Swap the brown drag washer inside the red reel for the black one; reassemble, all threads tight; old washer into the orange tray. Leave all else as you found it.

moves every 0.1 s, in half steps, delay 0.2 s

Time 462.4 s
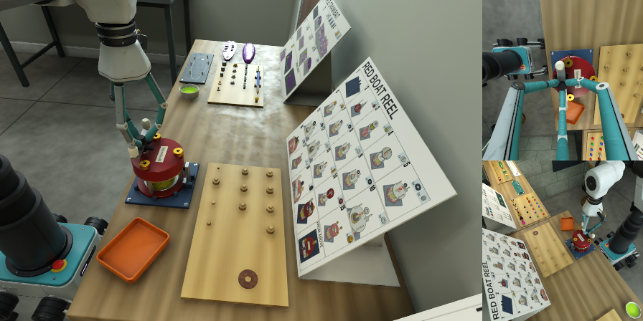C542 R453598369500600500568500426014t500485699i511506699m488506699e432513280

hold
hold
R496498499498500499500i490499497m509493496
Re496492499
hold
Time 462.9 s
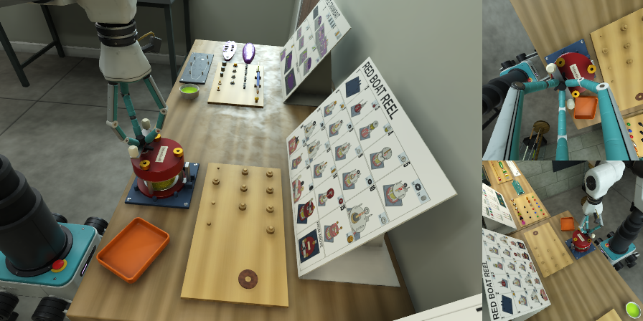C542 R453598369500600501555500416014t500485699i511507699m487506699e432513280

hold
hold
R497496501500492500500t500503499i495499499m504496498
R496496500500480500500t500501500i500500501m500500501
R496494500500440500500t500499500i501501500m499501500
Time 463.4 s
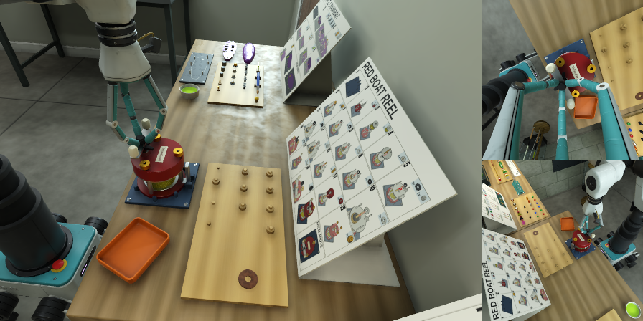C542 R453598369500600500554500416015t500485699i511506699m488506699e432512281

R496490500500398500500t500499500m499501500
R497486501498364499500t500498500i501501499m498501500
R499486502498352499500m498501500e508530495
R499490502498348499500e506524496
R499494504499348502500t500501500
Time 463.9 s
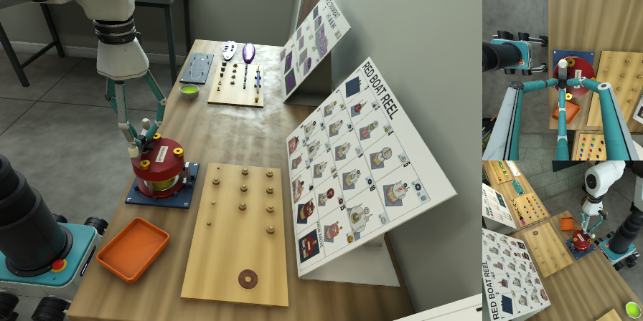C542 R452596369501600500596500471021t500482699i514508699m485507700e433516279

R499496504499348502500t500500499i502501500m498501500
R497498503500348500500t500499500i503501500
R499498502500348500500m499501500e507532494
R497498501498348499500i501501501m500501500
R499496502498348499500
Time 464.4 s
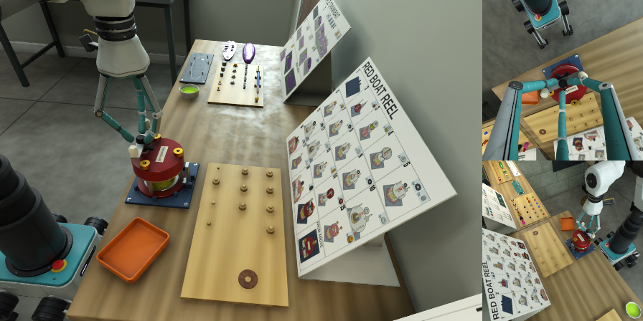C542 R452596369500600500577500564024t500481699i516509699m483509700e434521279

R499498504498348499500e507530498
R499498504500348500500
R497498503500348500500
R497498503500348500500e503528497
R497498501500348500500
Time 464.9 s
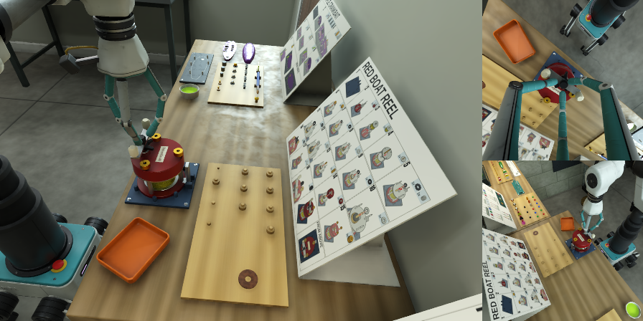C542 R453595369500600500468500595025t500481699i516510700m484509700e436528279

R497498501500348500500
R497498501498348499500e503526497
R499498502498348499500
R499498504500348500500
R497502503500348500500e503528499
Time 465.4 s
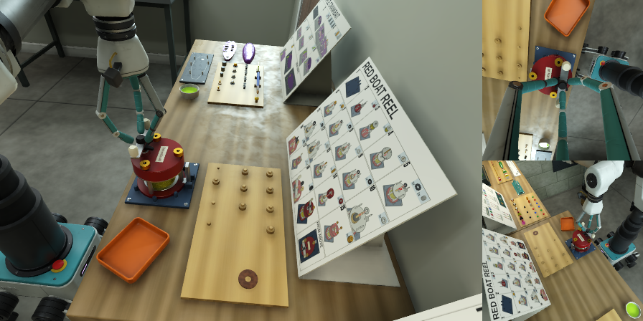C542 R453595369500600500403500526025t500481699i516510700m484509700e437533279

R499506502500348500500
R497508501500348500500
R499508502500356500500e500528494
R497506501500396500500
R497502501501442498500
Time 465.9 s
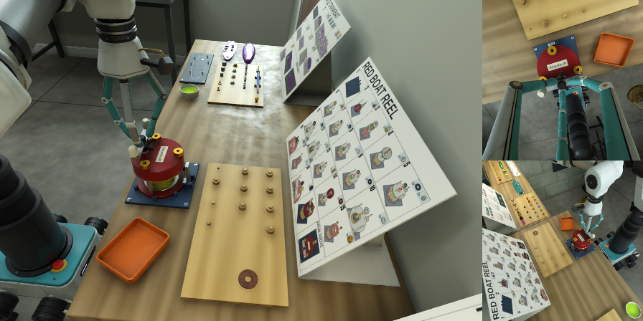C542 R452596369500600500433500426025t500481699i516510700m484509700e438538280

R497500503
hold
R499498504500500500500
hold
Rt500504500i495497500m504498500
hold
Rt500504500i495497500m504498500
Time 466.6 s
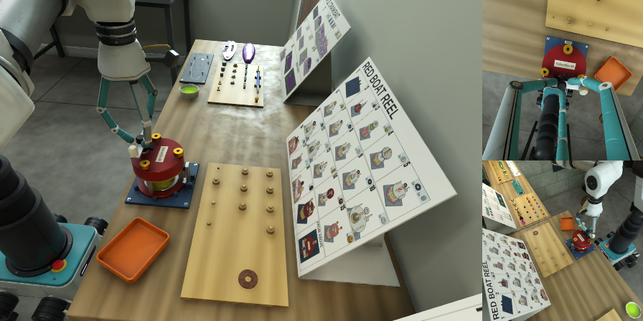C542 R453597369500600500463500407025t500481699i516510700m484509700e438540280

Rt500499500i495497500m505497500
Rt500501500i497498499m503498499
Rt500506498i493495497m507496497
Rt500508498i491494496m509495496
Ri491495496
R497498501500526500500
R497498501500574500500
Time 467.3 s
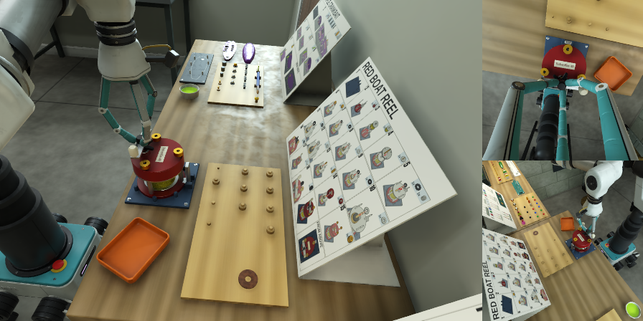C542 R453597369500600500463500407015t500484699i511506700m488507699e438540280

R497498501500618500500
R499496502500642500500e494476493
R499496502500650500500
R499496502500654500500i492497497m507493497
R499498502500654500500
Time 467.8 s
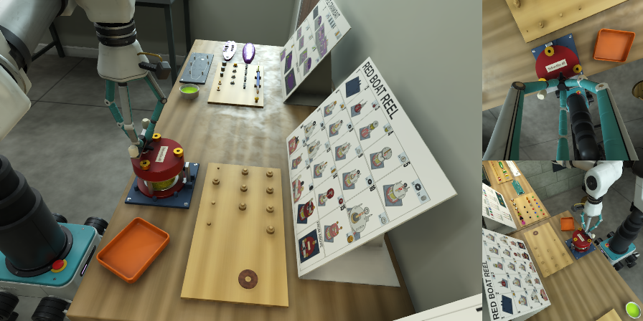C542 R452597369500600500415500448014t500485699i510506699m489508699e438539279

R499496502500654500500e494476498
R499496502500654500500
R499496502500654500500i491497497m507491497
R499496502500654500500
R499498502500654500500e493476495
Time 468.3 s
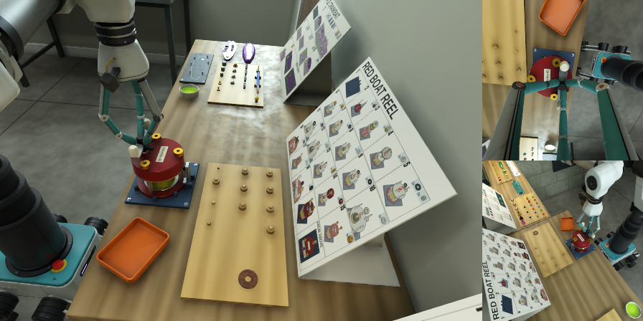C542 R452597369500600500422500562015t500486699i510507699m488509700e437532279

R500498500500654500500
R500496500500654500500
R500498500500654500500e493474497
R500496500500654500500
R500498500500654500500
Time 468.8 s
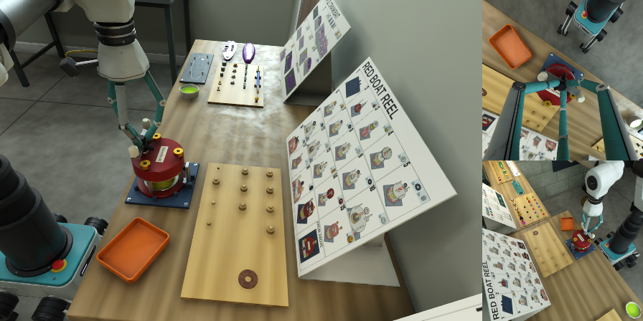C542 R452597369500600500521500598015t500486699i510507699m488509700e436527279

R500496500500654500500
R499498497500654500500e490470498
R498496499500654500500
R498498499500654500500t500505498i490498497m507491496
R498498499500654500500
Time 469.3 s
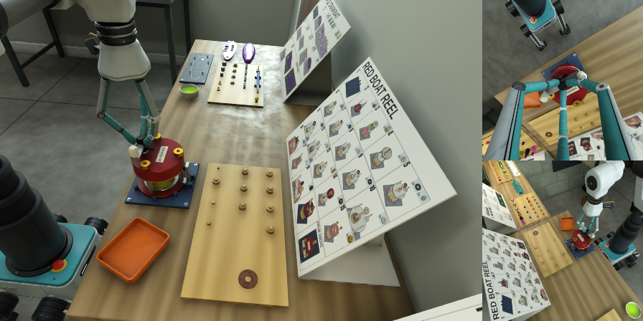C542 R453598369500600500597500525015t500486699i511507699m489508700e434521279

R498498499500654500500e489472500
R496496500500654500500i491497497m505492497
R496496500500628500500
R496496500500580500500t500507498i493495498m504493498
hold
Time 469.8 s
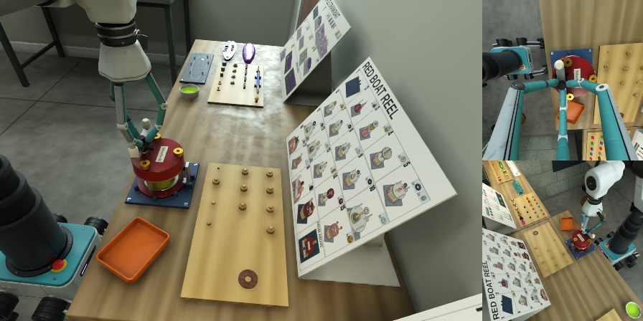C542 R453598369500600500574500432014t500484699i509508699m490507699e433517280

hold
hold
hold
R497496501500494500500t500505498i495496497m503495498
R497494501500482500500t500502499i498499499m501498499
R497492501500440500500t500499500i501500500m499500500
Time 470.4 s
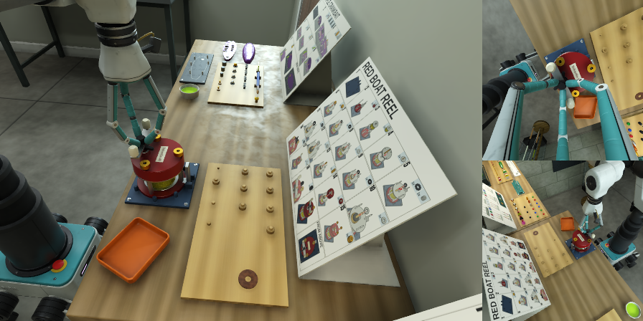C542 R453598369500600500555500416014t500484699i510508700m489507699e433515280

R497488503500398500500t500499500i501501500m499501500e505514498
R497486503498364499500t500499500i501501500m499501500e506518496
R497486503498352499500t500498500i501501500m498502500e505520498
R497492501498348499500i502501500m497502500
R499494502500348500500t500499500m498501500
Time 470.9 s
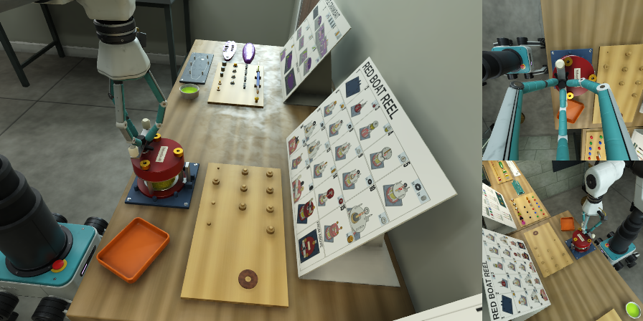C542 R453596369500600500587500451018t500482699i512510700m488508699e433517279

R497498501499348502500i504501500m498501500
R499496504500348500500i504500499m498500500e506530496
R499498504498348499500
R499498504498348499500i501499500
R497498501498348499500
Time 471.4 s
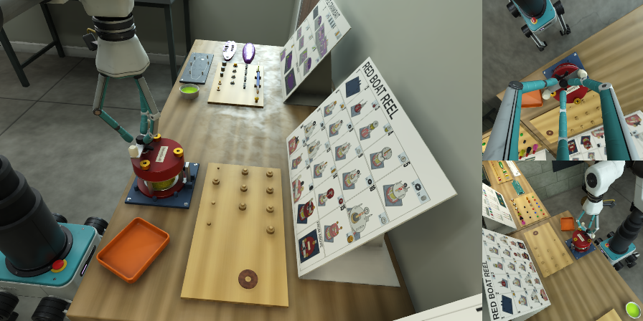C542 R453595369500600500577500564025t500481699i516511699m484510699e435524279

R497498501500348500500e504532495
R497498501500348500500
R497498503500348500500
R499498504498348499500e504524500
R499500504498348499500
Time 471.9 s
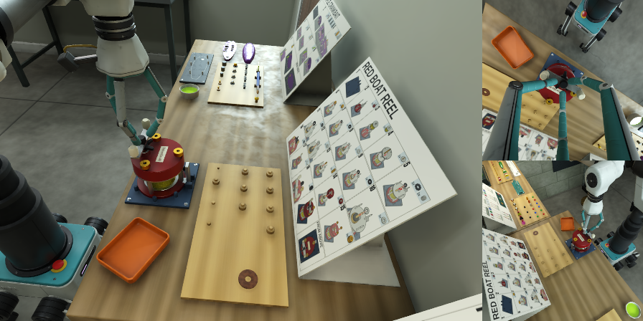C542 R452595369500600500489500599026t500481699i517510700m484510699e436529279

R499498502498348499500
R497498501500348500500
R497498501500348500500e501526496
R497498501500348500500
R497502503500348500500
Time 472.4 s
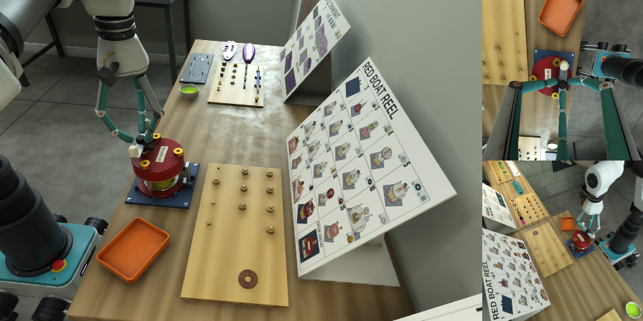C542 R453595369500600500403500525026t500481699i517510700m484510699e438536279

R499506504500348500500e501526496
R499510502500348500500
R499508502501356498500
R497506501501396498500
hold
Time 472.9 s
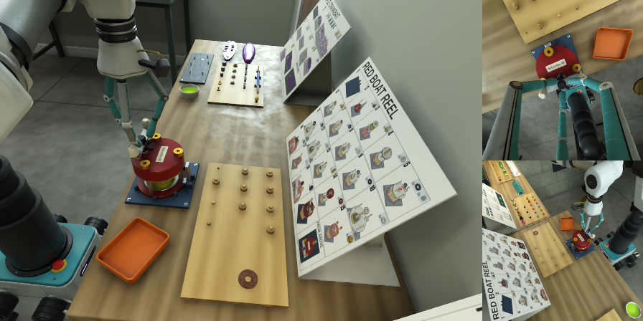C542 R453596369500600500425500433026t500481699i517510700m484510699e438539280

R497500501498480499500
hold
R499498504
hold
Rt500504500i495497500m503498500
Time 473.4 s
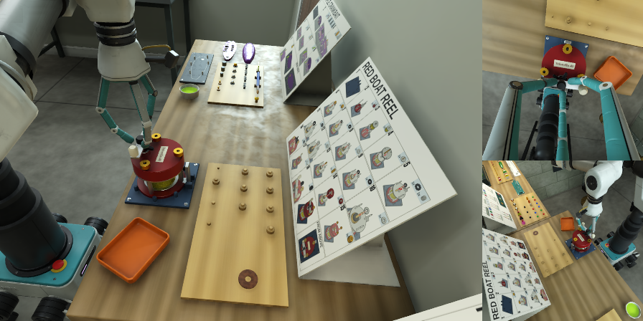C542 R452597369500600500463500407026t500481699i517510700m484510699e439542280

hold
Rt500504500i495497499m503498500
Rt500499500i495497500m503498500
Rm504498500
Rt500504499i497498499m503498499
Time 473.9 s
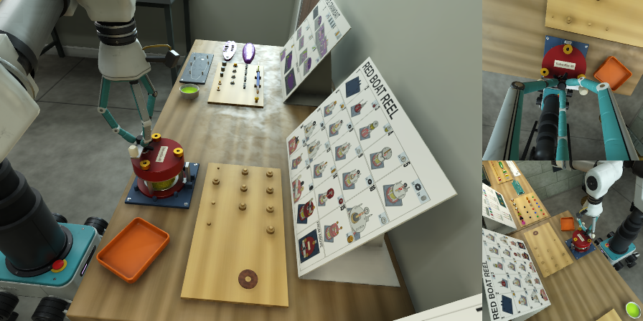C542 R453597369500600500463500407017t500482700i511506700m487507700e439542280

Rt500509498i492495496m508496497
hold
R497498501500526500500t500507498i492495496m508495497
R497498501500574500500
R497498501500618500500e495484492
R497498501500642500500i491496497
R499496502500650500500
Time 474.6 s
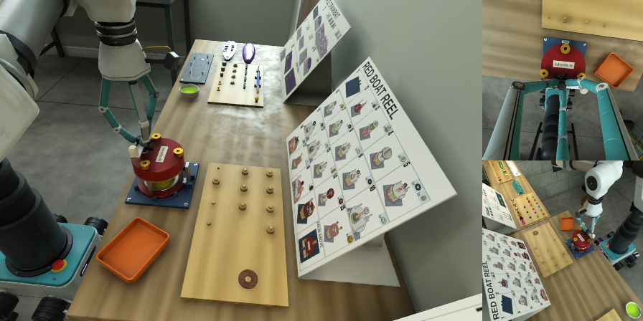C542 R452597369500600500450500413015t500484699i511506699m488508699e439542280

R499496502500654500500i491499497m506494497
R499496502500654500500e493476491
R499496502498654499500
R499496504498654499500
R499498502498654499500
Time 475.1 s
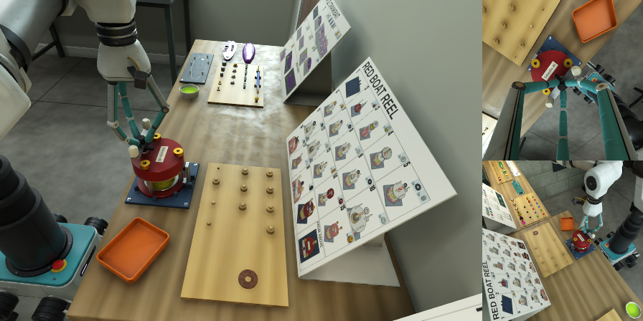C542 R452598369500600500401500512015t500486699i510507699m487509699e438536279

R499498502500654500500e493476495
R499496502501654498500m508492496
R499496502501654498500
R499498502500654500500
R500496500500654500500t500504499i491498498m506492498e493480495
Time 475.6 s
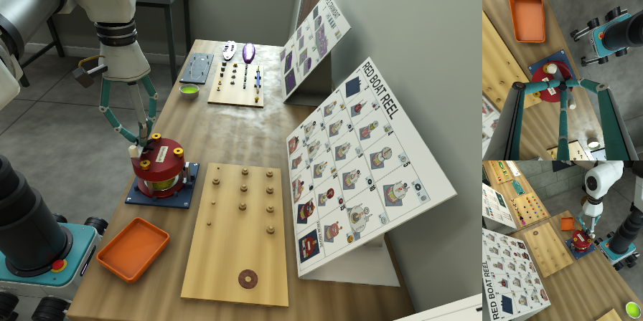C542 R452598369500600500456500590015t500487699i511507699m488509699e437532279

R500496500500654500500
R500496500500654500500i490498497m507492497e491474495
R500498500500654500500
R500498500500654500500
R498498499500654500500e491472496
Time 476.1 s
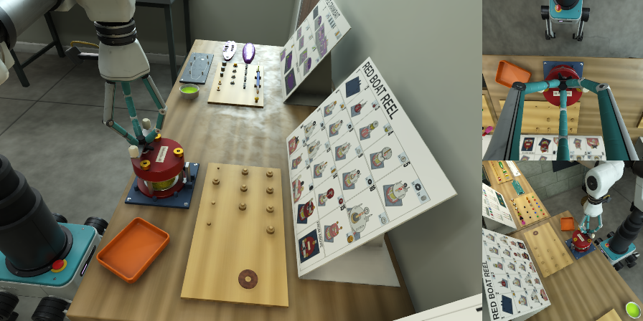C542 R452597369500600500569500572015t500486699i511508700m488509699e436526279

R498498499500654500500
R498498499500654500500
R498498499500654500500
R498496499500654500500e489470500
R496498499500628500500
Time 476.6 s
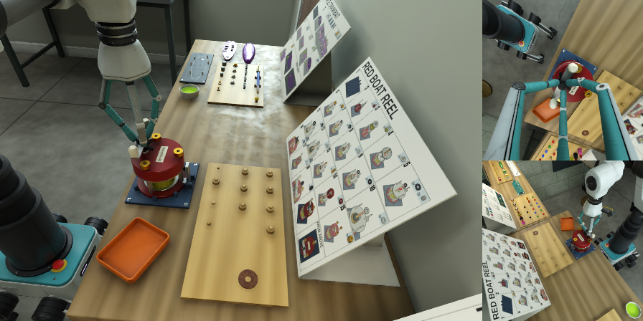C542 R453598369500600500598500481015t500486699i511507700m488508699e435522279

R496496499498580499500
R496498500
Rt500506498i490498497m507495498
R497498501500502500500t500507497i493495497
hold
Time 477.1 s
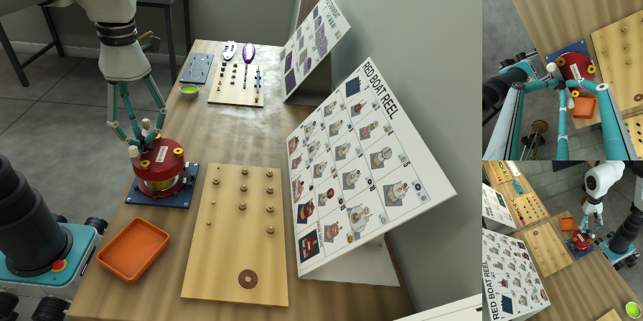C542 R453598369500600500555500417015t500484700i509509699m489507699e433517280

Rt500505498i495496498m504496498
R497496501500494500500t500502500i498499499m501499499
R497496501500482500500t500500501i500501500m499500500
R497492501500440500500t500499500i501501500m499501500
R497490501500398500500t500498500i501501500m498501500
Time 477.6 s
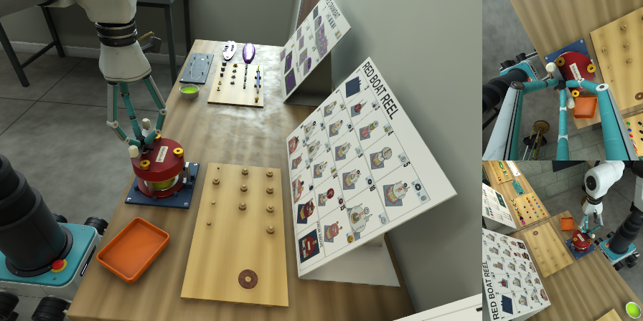C542 R453598369500600500556500417016t500483699i510509699m489508699e433517279

R497488503498366499500t500498500i502501500m498502500e506522496
R497488503498354499500t500498500i502501500m498501500e505520498
R497490503498348499500t500499500i504501500m498501500e506526496
R499492504500348500500i504500500m498500500e505526498
R497498501499348502500i503499500m498500500
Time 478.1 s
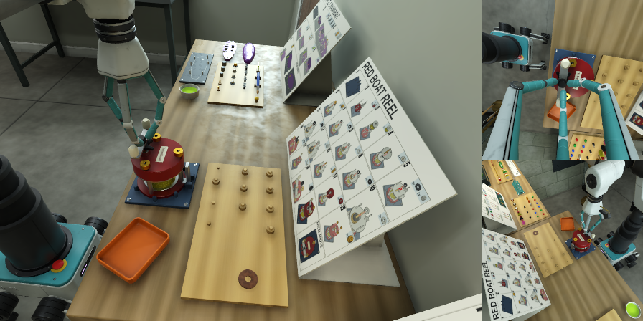C542 R453596369500600500598500481023t500480700i513511699m486510699e434521279

R499498502500348500500
R499500502500348500500
R499498504500348500500m499500500
R497498503498348499500e505528498
R499498504498348499500
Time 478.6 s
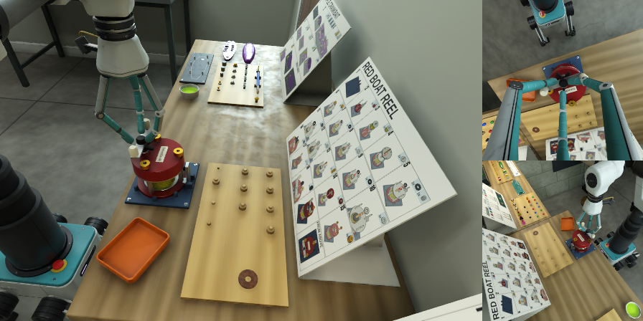C542 R452595369500600501562500579025t500480700i516510699m484510699e436528279

R499498502498348499500
R497498501500348500500e503524499
R499498502500348500500
R497498503500348500500
R497498503500348500500
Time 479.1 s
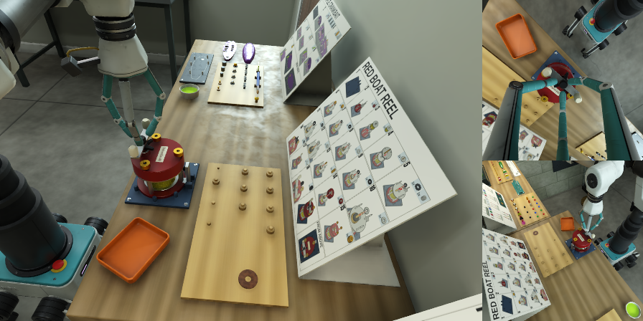C542 R453596369500600500468500595026t500480700i516510699m483510699e437532279

R497498503498348499500e504524501
R499498502498348499500
R499498502501346498500
R499502502500348500500e500526494
R497508501500348500500
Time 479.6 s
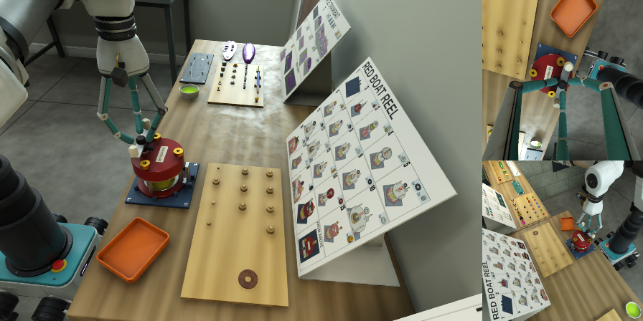C542 R452595369500600500401500515026t500480700i516510699m483510699e438537280

R497508501500348500500e497498497
R497510503500356500500e496494494
R497504501500396500500e495490492
hold
R499500502500480500500
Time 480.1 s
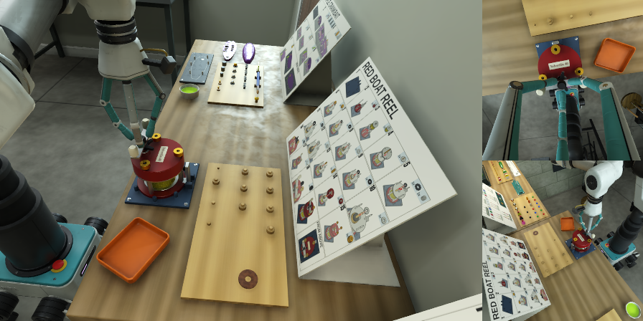C542 R453597369500600500441500419026t500480700i516510699m483510699e438539280

hold
hold
hold
Rt500505500i496497500m504498500
hold
Rt500505500i496497500m504498500
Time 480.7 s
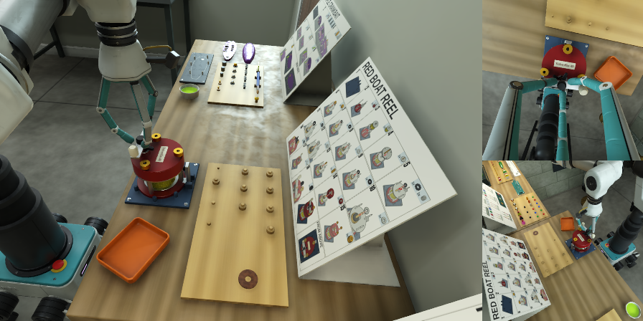C542 R453598369500600500463500407026t500481700i516510699m483510699e438539280

Rt500500499i496497500m504498500
Ri496497500m499500500
Rt500504499i498499499m502498499
Rt500509498i494497497m507496497
Rt500507499i496498498m505497498
R497498501501524498500i496497498
R497496501501570498500
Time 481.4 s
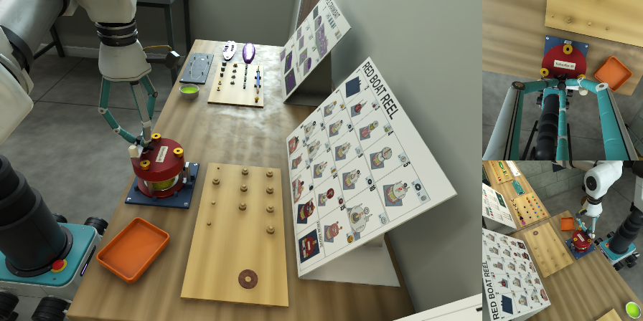C542 R453598369500600500463500407016t500485699i511507699m487507699e438539280

R497496501500612500500
R497496501500638500500e495480496
R499498502500644500500
R497498501500648500500i495498498m505495498
R497496501500648500500i494498498m505494498e494478498
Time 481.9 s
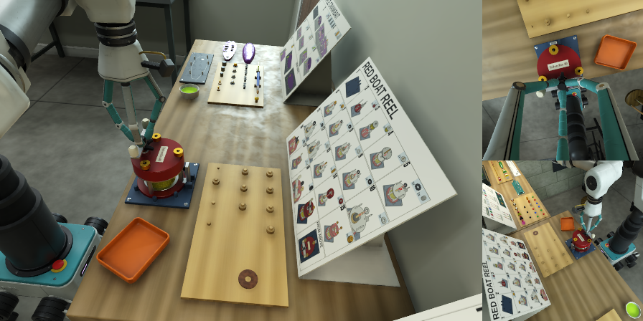C542 R453598369500600500416500446016t500485700i511506699m487509699e438536279

R499496502500648500500t500506498i493498498m506493498
R499496502500648500500
R499496502500648500500i494497498e494476498
R499498502500648500500t500505499i494496498
R499498502500646500500
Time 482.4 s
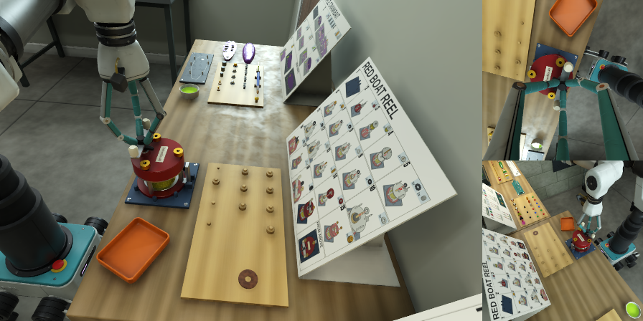C542 R452598369500600500407500538015t500486699i511507699m487509700e437533279

R499496502500646500500e493478495
R499496502500648500500
R500496500500648500500e492470499
R500498500500648500500
R500498500500648500500
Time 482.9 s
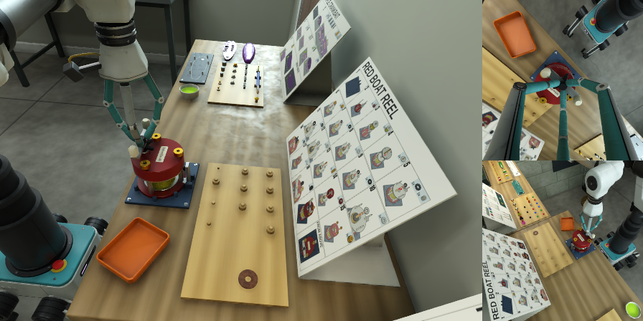C542 R452598369500600500498500600015t500486700i512507700m488509700e436527279

R500498500500648500500t500504498i492497497
R498496499500648500500e491474496
R498496499500648500500
R498496499500646500500
R497498501500646500500e491470501
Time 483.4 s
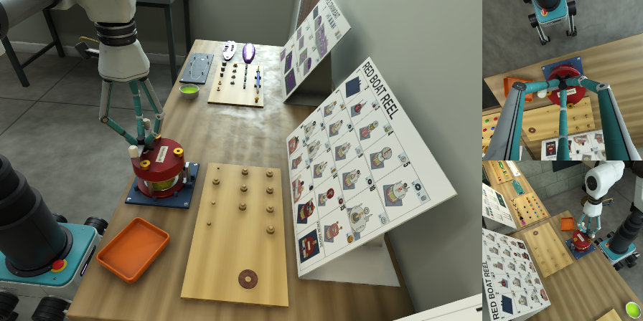C542 R453598369500600500581500559015t500486699i512507700m489509699e435522279

R498498499500622500500i490498497
R497496501500578500500
hold
Rt500504499i492498497m502496498
hold
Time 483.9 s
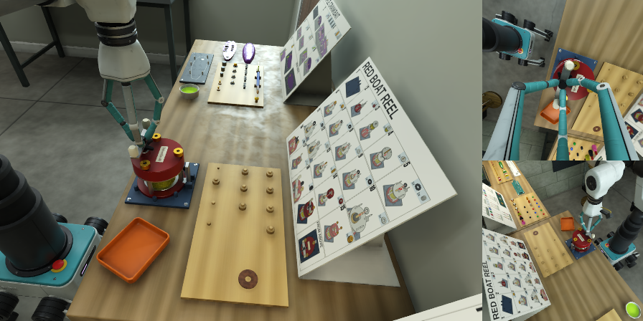C542 R453598369500600500595500468015t500485699i513507700m489507699e433516280

Ri491498497
Rt500505499i490497497m503497499
Rm504497499
Rt500508498i485494495m508495498
Rt500511496i482492493m511493496
R499498502500514500500
R497498501500550500500
R499498502500586500500i483492494
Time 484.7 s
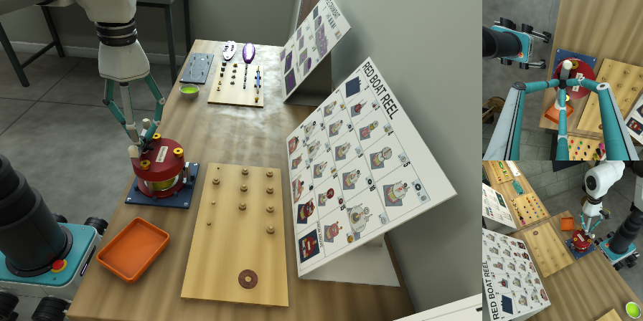C542 R452598369500600500594500466015t500486699i513508700m489506699e433516280

R499496502500610500500e491476501
R499498502498604499500t500507498i487496495m506496497
R497498501498572499500i486497495m507494497
Rt501509497i483497494m508492496
R498498499t501508498i486497496m506491497
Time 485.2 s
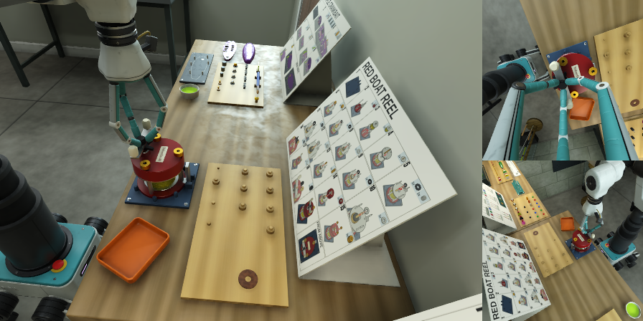C542 R453598369500600500558500419015t500485699i512506699m490509699e432513280

Rt501509497i485496495m507490496
Rt501511497i484495494m508489496
Rt501510497i486496495m507491496
Rt500504499i494498498m503496499
Rt500499500i501500500m500501500
Rt500499500i501501500m499501500
Rt500499500i501502500m498501500
Rt500498500i501502500m497501500
Rt500496500i504503500m495502500
